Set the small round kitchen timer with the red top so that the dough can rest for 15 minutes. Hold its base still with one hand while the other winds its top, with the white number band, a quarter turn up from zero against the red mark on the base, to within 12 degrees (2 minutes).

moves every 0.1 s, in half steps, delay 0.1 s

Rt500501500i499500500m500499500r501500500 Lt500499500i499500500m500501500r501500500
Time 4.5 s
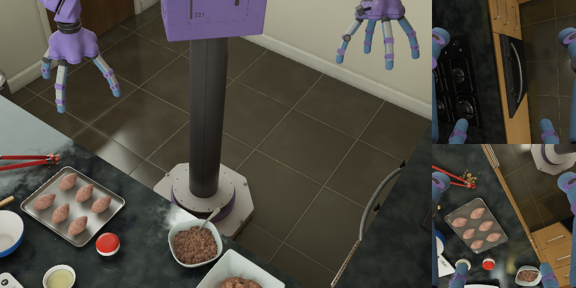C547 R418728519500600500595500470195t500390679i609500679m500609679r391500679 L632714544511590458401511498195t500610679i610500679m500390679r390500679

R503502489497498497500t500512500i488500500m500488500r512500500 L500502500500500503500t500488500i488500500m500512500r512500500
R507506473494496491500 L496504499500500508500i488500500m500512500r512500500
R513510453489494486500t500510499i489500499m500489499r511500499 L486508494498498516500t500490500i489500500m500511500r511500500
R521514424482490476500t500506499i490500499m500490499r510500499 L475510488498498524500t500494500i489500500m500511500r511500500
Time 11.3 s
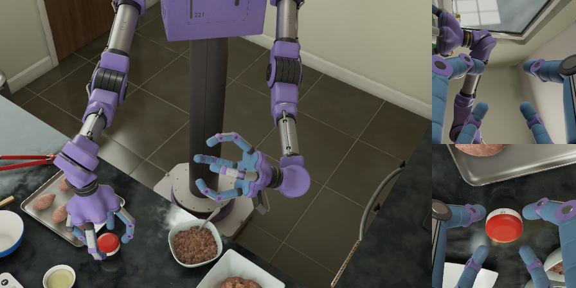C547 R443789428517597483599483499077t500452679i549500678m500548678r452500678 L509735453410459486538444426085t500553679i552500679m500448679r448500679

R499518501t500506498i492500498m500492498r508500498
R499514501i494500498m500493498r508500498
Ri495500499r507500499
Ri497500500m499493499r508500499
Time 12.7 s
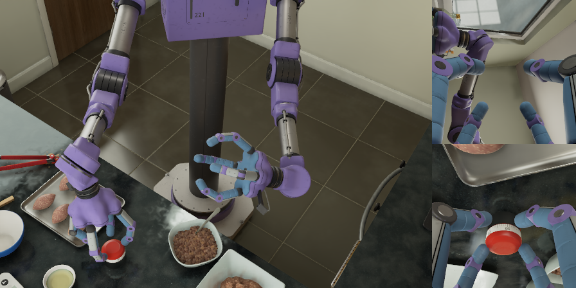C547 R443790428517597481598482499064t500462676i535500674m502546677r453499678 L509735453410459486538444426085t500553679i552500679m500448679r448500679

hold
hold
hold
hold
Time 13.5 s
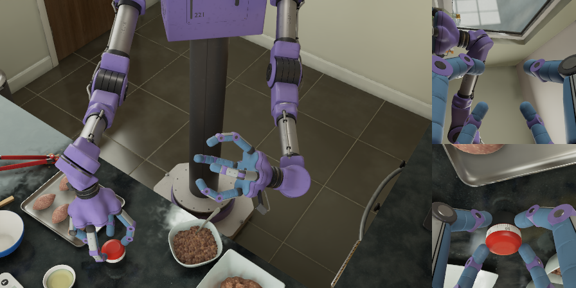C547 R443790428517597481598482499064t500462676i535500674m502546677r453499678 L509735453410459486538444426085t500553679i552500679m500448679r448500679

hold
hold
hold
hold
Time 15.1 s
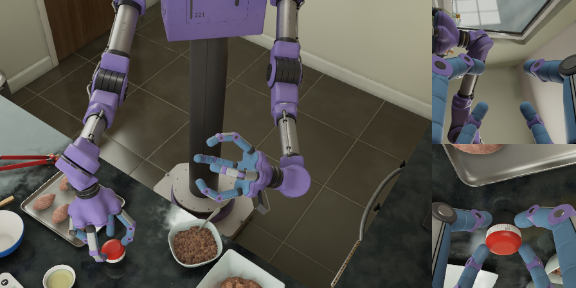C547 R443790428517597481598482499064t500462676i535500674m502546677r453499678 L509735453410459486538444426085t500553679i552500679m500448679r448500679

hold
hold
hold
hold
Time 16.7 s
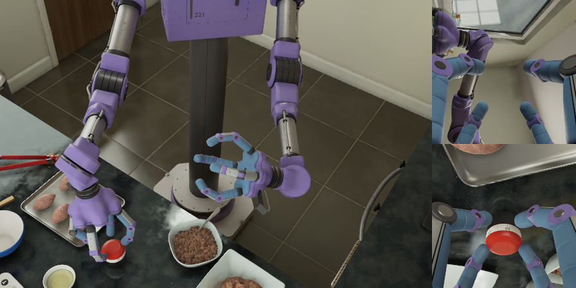C547 R443790428517597481598482499063t500462676i535500674m502546677r453499678 L509735453410459486538444426085t500553679i552500679m500448679r448500679

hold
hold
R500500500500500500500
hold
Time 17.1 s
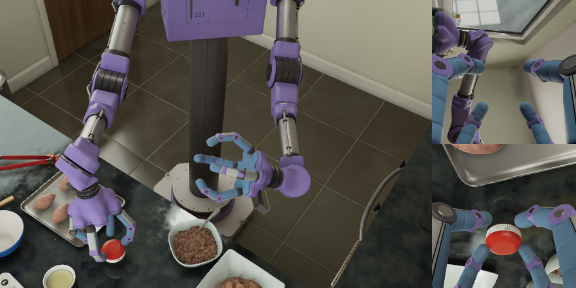C547 R443790428518597481598482499063t500462676i535500674m503545677r453498678 L509735453410459486538444426085t500553679i552500679m500448679r448500679

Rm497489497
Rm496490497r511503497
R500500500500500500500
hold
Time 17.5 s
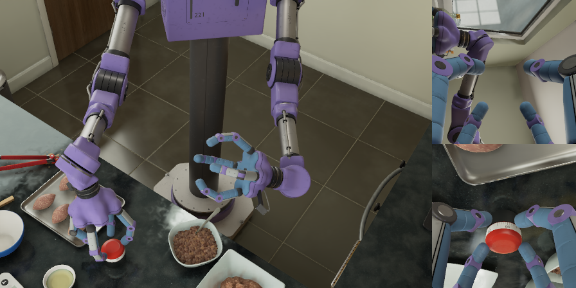C547 R444789427518596480598482499061t500462676i535500674m504543677r456497677 L509735453410459486537444426085t500553679i552500679m500448679r448500679

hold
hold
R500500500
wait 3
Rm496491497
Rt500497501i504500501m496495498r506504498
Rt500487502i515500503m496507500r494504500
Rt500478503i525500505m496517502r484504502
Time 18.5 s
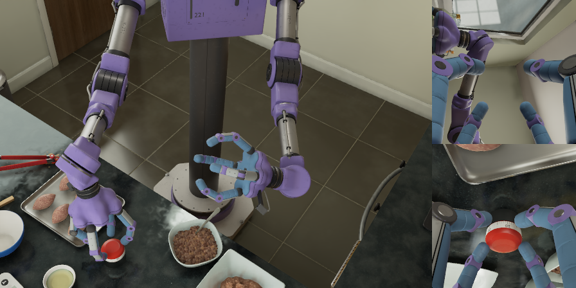C547 R444789427518596480598482500061t500462676i535500674m505543677r456496677 L509735453410459486538444426085t500553679i552500679m500448679r448500679

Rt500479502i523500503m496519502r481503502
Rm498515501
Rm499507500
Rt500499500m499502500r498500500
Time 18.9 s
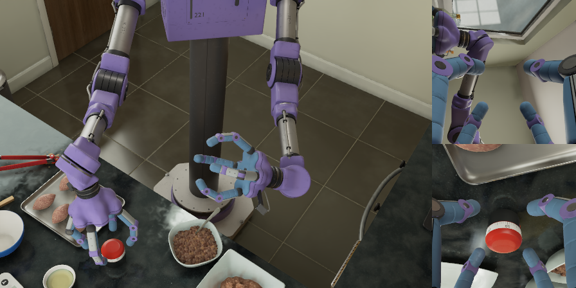C547 R444789427518596480598482499104t500438679i561500679m500562679r438500679 L509735453410459486538444426085t500553679i552500679m500448679r448500679

hold
hold
R501506496501500501500
R504512493504500501500t500506500i494500500m500494500r506500500
R510510487504500501500t500502500i498500500m500498500r503500500
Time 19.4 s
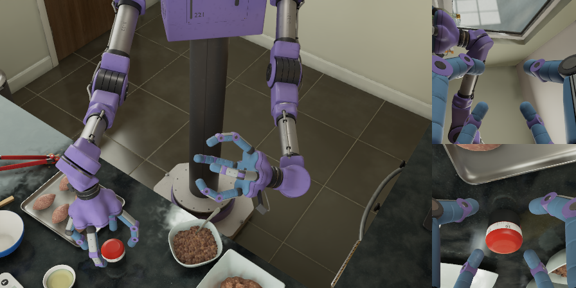C547 R444790427517597481598482499105t500437679i562500679m500563679r437500679 L509735453410459486538444426085t500553679i552500679m500448679r448500679

R516504485t500505499i493500499m500493499r508500499
R514500486t500509500i491500500m500491500r509500500
R510500490t500501500i499500500m500499500r501500500
Rt500504499i494500499m500494499r506500499
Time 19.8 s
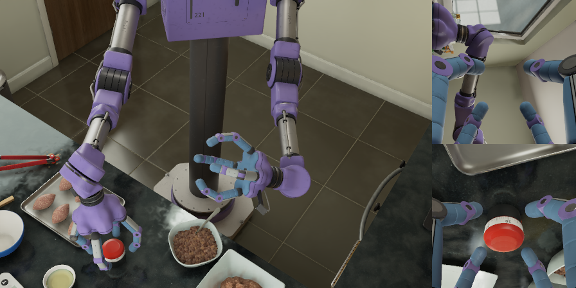C547 R447791424517597483598483499088t500446679i554500678m500554678r446500679 L509735453410459486538444426085t500553679i552500679m500448679r448500679

Rt500504500i496500500m500496500r505500500
Rt500504500r505500500
Rt500508501i492500501m500492501r508500501
Rt500511501i489500501m500489501r511500501
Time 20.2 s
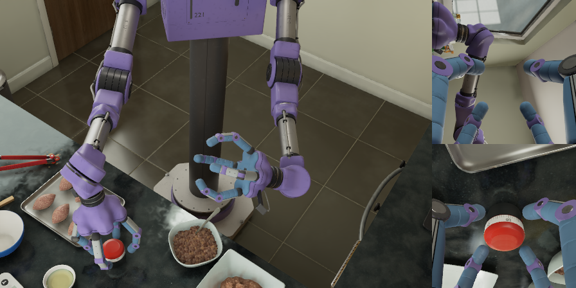C547 R447791424517597483598483499081t500449678i550500678m500550678r451500679 L509735453410459486538444426085t500553679i552500679m500448679r448500679

Rt500511500i489500500m500489500r512500500
Rt500512500i488500500m500488500r513500500
Rt500502499i497500499m500497499r504500498
Rt500504498i493500497m500493497r508500496
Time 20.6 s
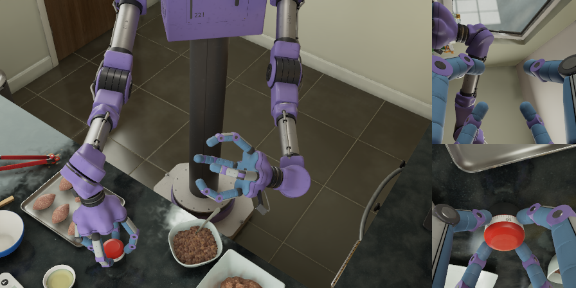C547 R447791424517597482598483499059t500462680i539500680m500540680r461500680 L509735453410459486538444426085t500553679i552500679m500448679r448500679

Rt500507496i488500494m500487494r514500493
Rt500509496i486500494m500485494r515501494
hold
Rm500487495
hold
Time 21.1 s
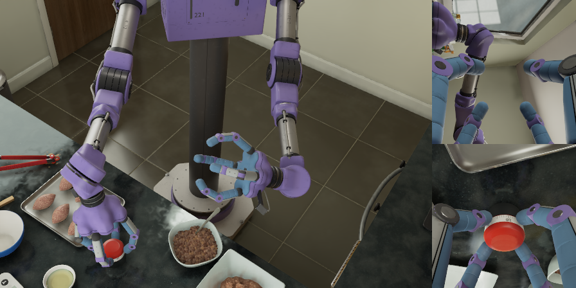C547 R447791424517597483598483499057t500462678i538500678m500539678r462500679 L509735453410459486538444426085t500553679i552500679m500448679r448500679

hold
R500484500
R500466500500500497500
R501442501500500492500
R503422506502500487500
R510404513503498480500
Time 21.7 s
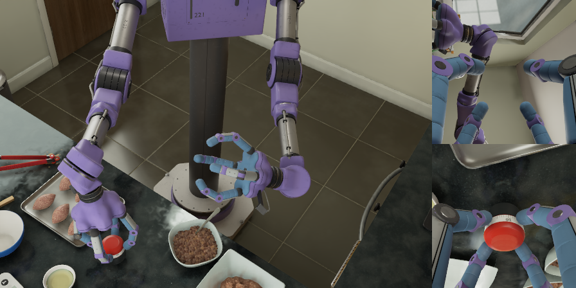C547 R447783424521596483598479499057t500462678i538500678m500539678r462500679 L509735453410459486537444426085t500553679i552500679m500448679r448500679

R518396519504498476500
R525396526506498472500
R532398530506498466500
R541404533506498463500
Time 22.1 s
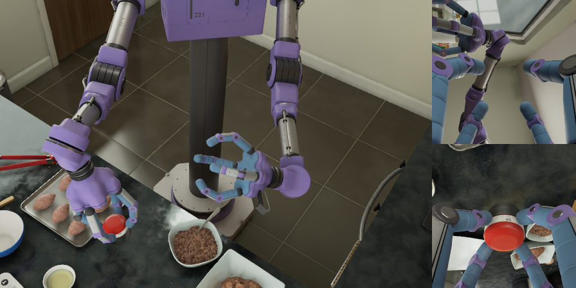C547 R451765428535592485593465499057t500462678i538500678m500539678r462500679 L509735453410459486537444426085t500553679i552500679m500448679r448500679

R545410534507498462500
R551418537507496459500
R551428537507496459500
R551438537507496459500
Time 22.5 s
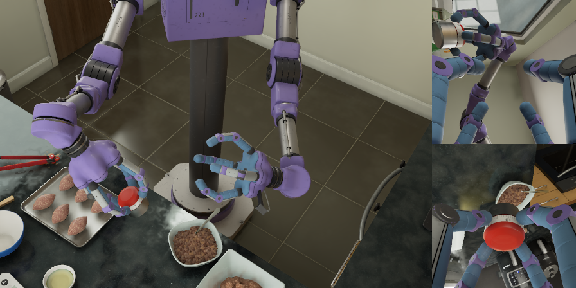C547 R462745435558580488581441498057t500462678i538500678m500539678r462500679 L509735453410459486537444426085t500553679i552500679m500448679r448500679

R553446537507498459500
R553454534507498459500
R553462532507496459500
R553468529507496459500
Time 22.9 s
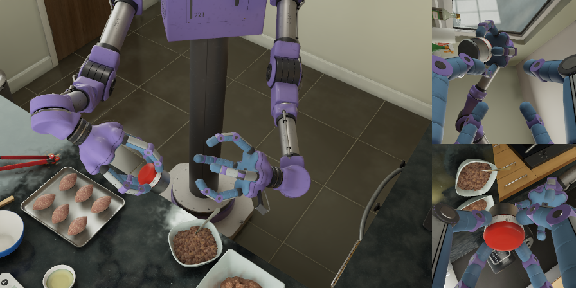C547 R473733443579561492561421496057t500462678i538499678m500539678r462499679 L509735453410459486537444426085t500553679i552500679m500448679r448500679

R549474527506498460500
R542482523505498465500
R535490516503498469500
R527494510503498477500
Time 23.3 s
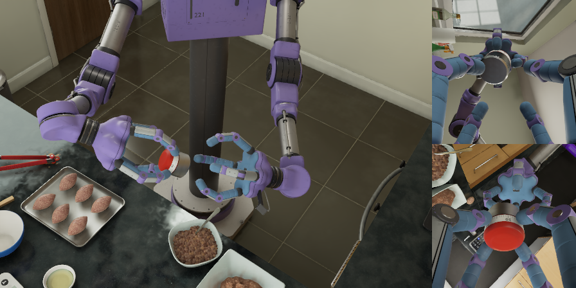C547 R484727448592539495538408494057t500462678i538499678m500539678r462499679 L509735453410459486537444426085t500553679i552500679m500448679r448500679

R517496506504498484500
R507496504503500492500i487502495m498487495r514500495
R501498501
R500498500499500499500
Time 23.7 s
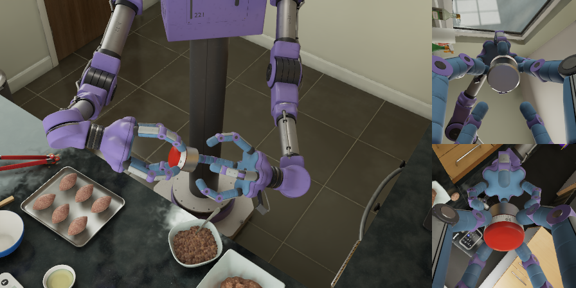C547 R489726450596528497527404492057t500462678i538500678m499539678r462499679 L509735453410459486537444426085t500553679i552500679m500448679r448500679

hold
hold
Rt500511495i484501493m500484493r517502493 L489496500
Rt500518492i474501488m500474488r527502487 L477490497
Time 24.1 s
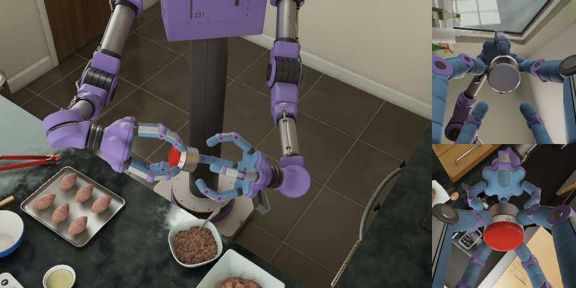C547 R489726450596527497527404493057t500462678i538500678m499538678r462499679 L509735453410459486538444426085t500553679i552500679m500448679r448500679

Rt500520491i471501486m500471486r531502485 L469486494t500496499i494500499m500506499r506500499
Rt500520491i471501485 L466486494t500495500i496500500m500504500r504500500
L470486495t500494499i491500498m500509498r509500498
L475488497t500497501i497500501m500503501r503500501
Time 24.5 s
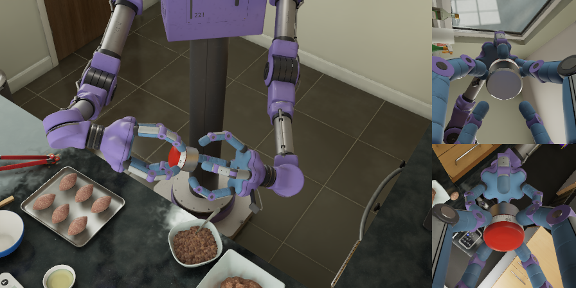C547 R489726450596527497527404493056t500462678i538500678m500538678r462499678 L503733452410458486537444426078t500549678i548500678m500452678r452500678

L483492497t500497499i495500499m500505499r505500499
L489496497t500491498i488500497m500512497r512500497
Lt500500501i501500501m500499501r499500501
Lr495500502
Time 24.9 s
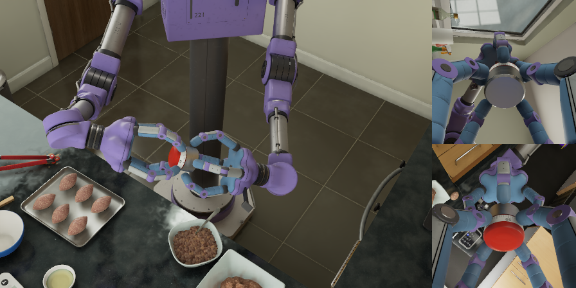C547 R489726450596527497527404493056t500462678i538500678m500538678r462499678 L499731451410459486537444426065t500543678i541500677m500459677r459500677

Lt500498501i505500502m500495502r496500502
Lt500488500i501500500
Lt500496500i498500500m500502500r502500500
Lt500493496i485500495m500515495r515500495
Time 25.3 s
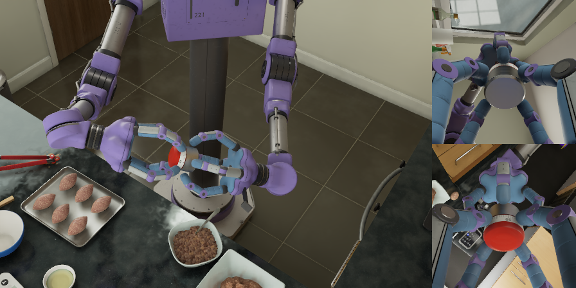C547 R489726450596527497527404493056t500462678i538500678m500538678r462499678 L499731451410459486538444426064t500540679i544500679m500456679r456500679

R500498500 L499500501t500486492i474500489m500526489r526500489
Lt500480490i470500486m500530486r530500486
Li473500487
Li474500488r527500487
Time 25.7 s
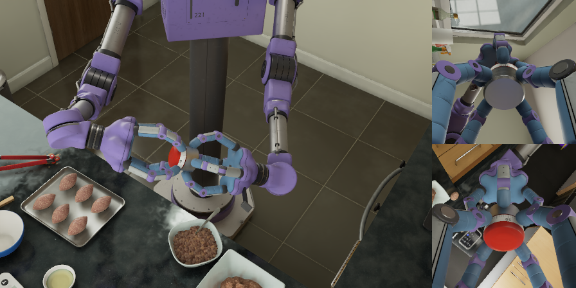C547 R489726450596527497527404493056t500462678i538499678m500538678r462499678 L499731451410459486537445426055t500538678i537500677m500463677r462500677

Lm500526488
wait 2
R500498500513506502500
R499498501528512503500
R499496501545520506500
R499496501556528509500
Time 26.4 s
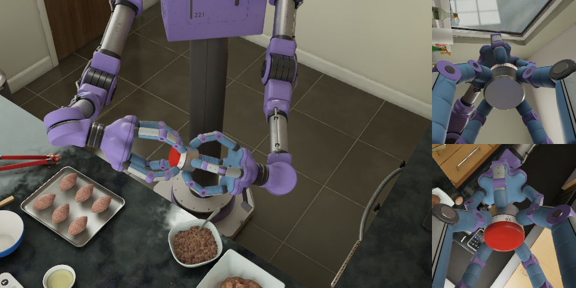C547 R489726450595530495528407478056t500462678i538499678m500538678r462499678 L499731451410459486537445426055t500538678i537500677m500463677r462500677

R501496501566532511500
R500496500571534512500
R500494500572534513500
R500496500572534513500
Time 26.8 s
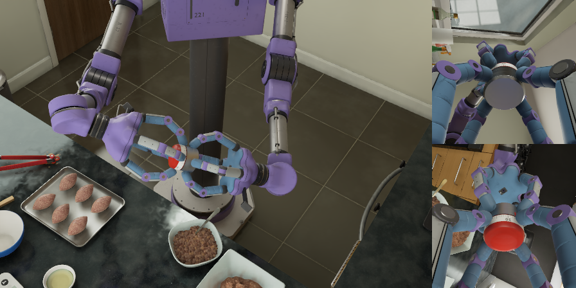C547 R489726450591541490524432431056t500462678i538499678m500538678r462499678 L499731451410459486537445426055t500538678i537500677m500463677r462500677

R500496500571532512500
R500496497571532512500
R500496497568532512500
R500496497562530512500
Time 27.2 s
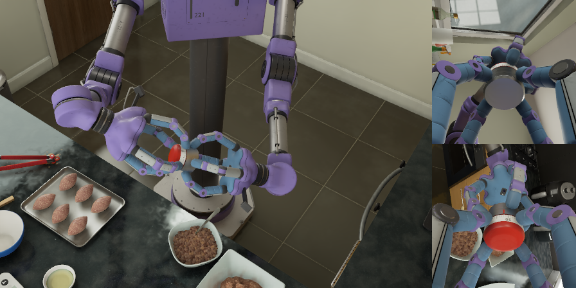C547 R489726450585553494507479403056t500462678i538499678m500538678r462499678 L499731451410458486538445426055t500538678i537500677m500463677r462500677

R499498499548524509500
R499498499531516506500 L501500501500500500500
R499498499517508503500
hold
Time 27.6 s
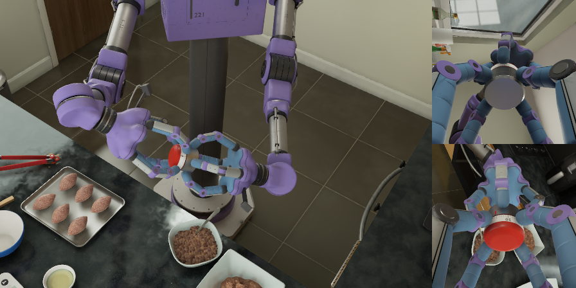C547 R489726450581558499492510401056t500462678i538499678m500538678r462499678 L499731451410458486538445426055t500538678i537500677m500463677r463500677

hold
Li473501488r526501488
Rt500519491i473501487m499474487r527501487 Lt500485494i478501491m499522491r521501491
Rt500516493i477501490m498478490r523501490 Lt500494498i491500497m500509497r508500497
Rt500514494i480501491m499481492r520501491 Lt500501500i501500500m500499500r499500500
Rt500512495i482501493m499483493r518501493 L500498500t500503500i503500500m500497500r497500500
Rt500511495i484500493m499485493r517501493 Lt500504500i504500500m500496500r496500500
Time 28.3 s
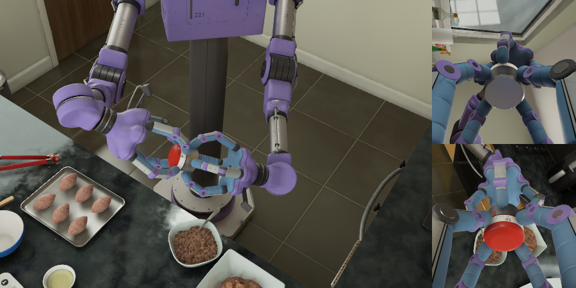C547 R489726450581559500492511401056t500462678i538500678m499538678r462499678 L499731451410458485538445426060t500540678i540500678m501460678r461500677

Rt500511496i485500494m499485494r516501494 Lt500507500i506500500m500493500r493500501
Rt500510496i486500494m499486494r515501494 Li507500501m500493501
Rm500486495 Lr495500501
R499498501500500500500m500487495r514501495 Lt500506501i506500501m499494501r493500501
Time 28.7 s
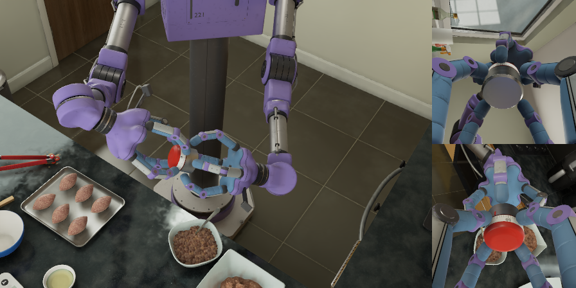C547 R489726450581559500492511401057t500462678i538500678m499539678r462499678 L499731451410458486538445426074t500547678i547500678m501453678r454500678

R496498501497500503500t500509496i487499495 L507504501t500517501i516500501m499483501r482500501
R490498498493500507500 L514506503t500517500i516500500m500483500r483500500
R483500497490500513500 L527512504t500511500
R476502496487500518500r514502495 L534516506
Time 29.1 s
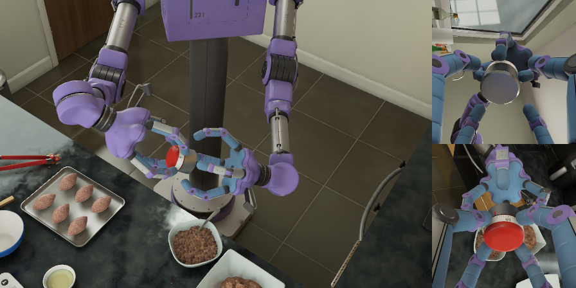C547 R487726450579562498491507401057t500462678i538500678m499539678r461499678 L501732452410458486538445426105t500563679i561500679m500438679r438500679

R469506491484502524500m500488496 L542522509m500498500
R463510488480502528500 L545522509
R458518488480502531500 L544520507
R456522487481504530500 L540518506
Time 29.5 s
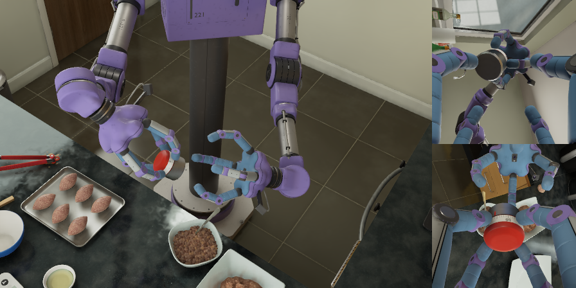C547 R478730447563576487490491401057t500462678i538500678m499539678r462499678 L511737453410458485538445426110t500565679i564500679m500435679r436500678

R453528484483504531500 L528514506
R451534481486506534500 L518508504
R449544477488506534500 L510504502
R449552474493506535500
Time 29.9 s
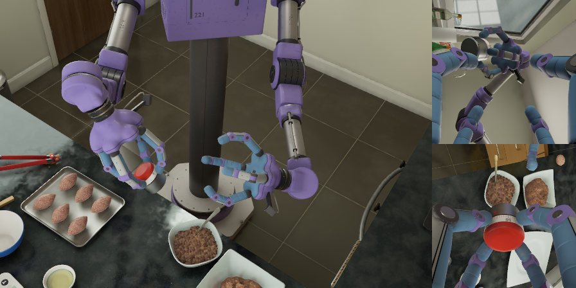C547 R467738443542587476490478403057t500462678i538500678m499539678r462499678 L516739454410458485538445426110t500565679i564500679m500435679r436500678

R448560470495506535500
R449566466498506535500
R451576464504506535500
R455582466505506534500
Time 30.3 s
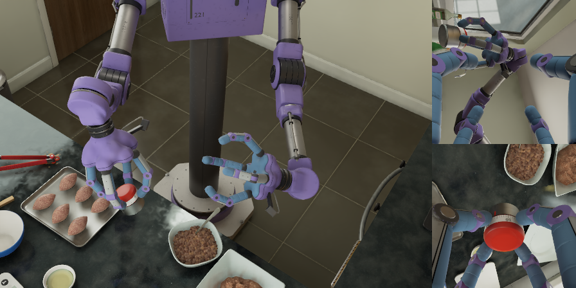C547 R456750436521594474493475403057t500462678i538500678m499539678r462500678 L516739454410458486538445426110t500565679i564500679m500435679r436500678

R459586467507506533500
R465590467508504531500
R473588473508502528500
R482582479505502523500
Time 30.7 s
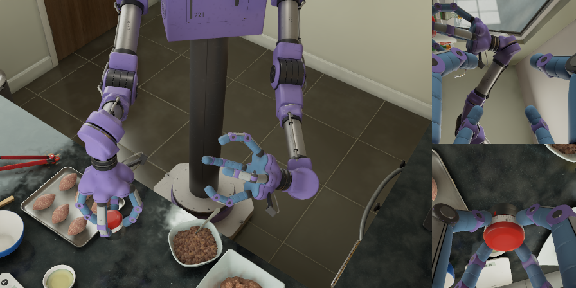C547 R447772429495598481495481402057t500462678i538500678m500539678r462500678 L516739454410458486538445426110t500565679i564500679m500435679r436500678

R487574484504502518500
R494566489503500514500
R499552493501500510500
R501542496501500507500
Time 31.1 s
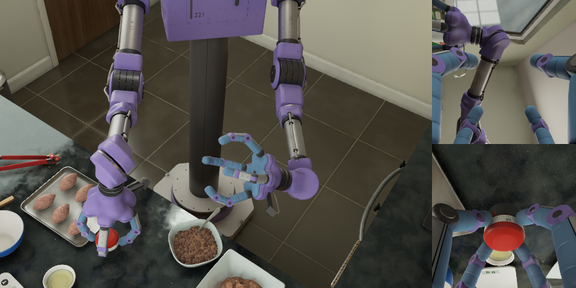C547 R444785427485598485497484401057t500462678i538500678m500539678r462500678 L516739454410458486538445426110t500565679i564500679m500435679r436500678

R501530499
R501518499
R500508500
R500502500
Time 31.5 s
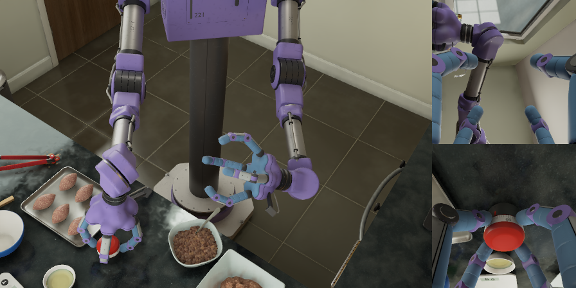C547 R444791426483597485497485401057t500462678i538500678m500539678r462500678 L516739454410458486538445426110t500565679i564500679m500435679r436500678

hold
hold
R500500500t500505498i493500497m500493497r507500497
Rt500501500i499500500m500499500r501500500
Rt500498500i502500500m500502500r498500500
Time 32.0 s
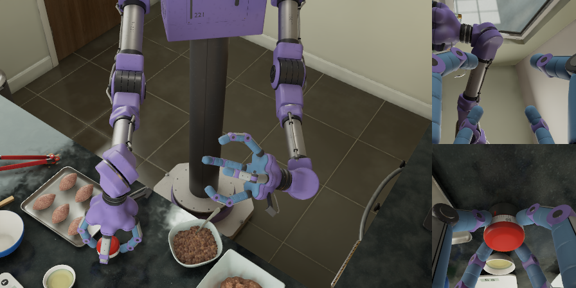C547 R444791426483597485497484401058t500461678i539500678m499539678r461499679 L516739454410458486538445426110t500565679i564500679m500435679r436500678

Rt500496500i504500500m500504500r496500500
Rt500493500i508500500m500507500r492501500
Rt500493500m500507500
hold
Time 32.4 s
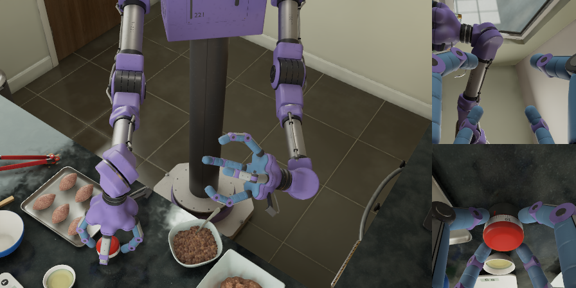C547 R444791426483597485497484401069t500456678i544500678m499544678r455500679 L516739454410458486538445426110t500565679i564500679m500435679r436500678

Rt500498500
R500494500t500495501i505500501m501505501r495500500
R500480500499500501500
R500458506496500501500i504500500m500504500
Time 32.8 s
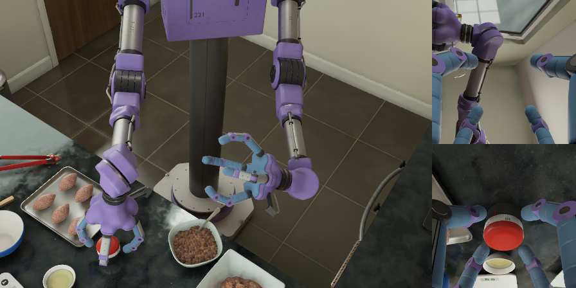C547 R444790426483597485497484401080t500450679i549500679m500550679r450500679 L516739454410458486538445426110t500565679i564500679m500435679r436500678

R503440514493498501500
R503428523487498501500t500491500i510500500m500510500r491500500
R504428530480496500500t500482500i518500500m500518500r482500500
R505434537477496500500
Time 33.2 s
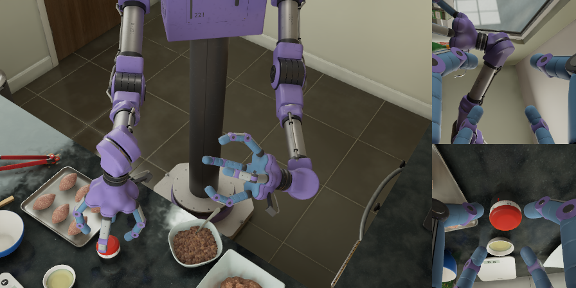C547 R445775430483595474499474404101t500439679i560500679m500560679r440500679 L516739454410458486538445426110t500565679i564500679m500435679r436500678

R507442541475496500500
R507448544472496500500
R505460542475494500500
R505470534480496500500
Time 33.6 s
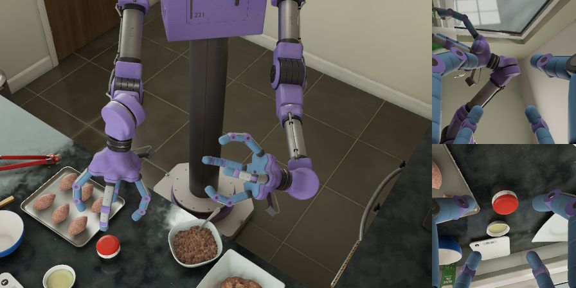C547 R446764438483589457502457410119t500431679i569500679m500569679r430500679 L516739454410458486538445426110t500565679i564500679m500435679r436500678

R505482523486498500500
R503490514492498500500
R501496507
hold
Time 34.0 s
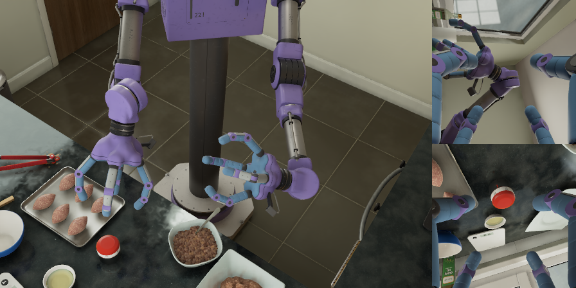C547 R447760442484584448504448415119t500430679i569500679m500570679r430500679 L516739454410458486538445426110t500565679i564500679m500435679r436500678

R500500500500500500500
hold
hold
hold
